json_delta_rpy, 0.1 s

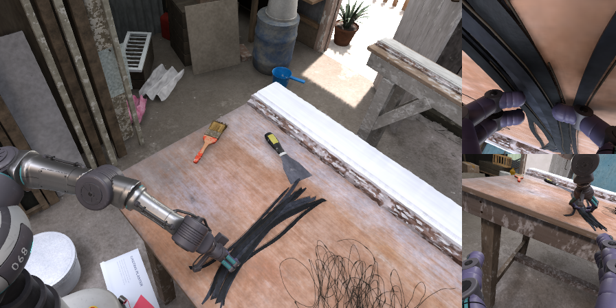R 262 -126 911, 48 86 -15, 85 -42 32, 83, tips 0 -50 96, 8 49 97, -8 49 97. L 561 85 857, 58 8 -81, -53 80 -29, 18, tips 0 15 84, 8 -15 85, -8 -15 85. Camera 536 -302 1686, 0 66 -75, 100 6 6

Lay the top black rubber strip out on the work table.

{"left": {"position": {"x": 0.1, "y": -0.2, "z": -1.5}}}
